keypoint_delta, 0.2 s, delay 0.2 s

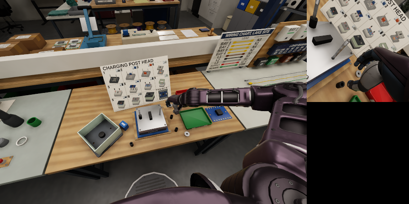R 102 523 370, 0 100 0, -53 0 85, 35, tips 13 15 104, 20 63 105, 5 63 105, -8 34 56, -18 33 50. Base. Head -13 52. Camera 642, 0 78 62, 100 0 0

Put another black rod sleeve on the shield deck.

R514562502499500501499500501t500500500i500501500r500500499l500500500 B500500500
